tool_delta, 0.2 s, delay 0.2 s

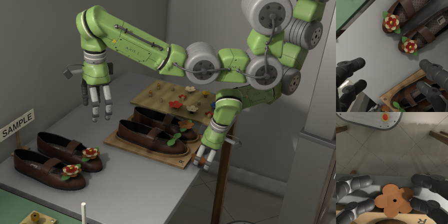R 175 893 1220, -20 97 10, -35 2 -94, 49, tips 18 -33 132, 18 33 132, -18 33 132, -18 -33 132. L -167 643 1108, 0 100 0, -41 0 91, 77, tips 18 47 147, 18 -47 147, -18 -47 147, -18 47 147. Base. Camera 883, 3 50 86, 100 -6 0

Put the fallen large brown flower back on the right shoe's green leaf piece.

R500501502500500500498t500502499i500499499m500498498r500501499 L501500500500500500501t500501500i500500500m500499500r500500500 B500500500
